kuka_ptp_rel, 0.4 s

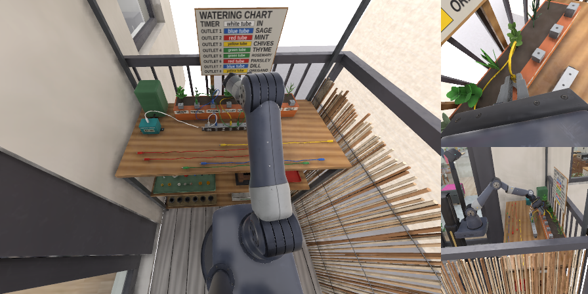R joints -7 55 56 -46 46 73, 760 -30 164, 54 -45 -71, -65 -76 0, 12. Torso joints 530. Base. Camera 14 150 697, 58 -3 -81, -4 -100 0

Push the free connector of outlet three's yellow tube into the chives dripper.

PTP_REL {A1 0.07, A2 0.67, A3 0.35, A4 -0.70, A5 -0.75, A6 0.97}
GRIP(0.1)
